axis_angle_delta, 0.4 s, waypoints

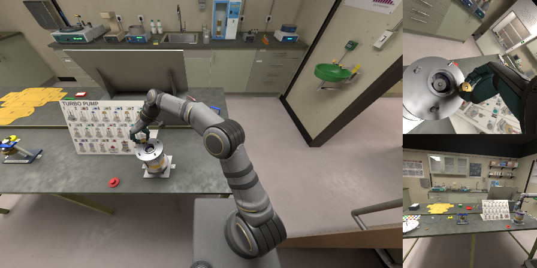R 390 427 199, -2 4 -100, -41 91 5, 20, tips 13 23 104, 19 56 105, 5 56 105. Base. Head 0 50. Camera 17 160 687, 64 0 -77, 0 -100 0

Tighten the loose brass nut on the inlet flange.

position: -0.1 0.0 -0.2; rotation: 0.00 -0.01 -1.00 40.6; gripper: 0.5; thumb: 0.1 1.5 -0.5; index: -0.1 -0.5 -0.1; middle: 0.0 -0.7 -0.2
base: 0.0 0.0 0.0
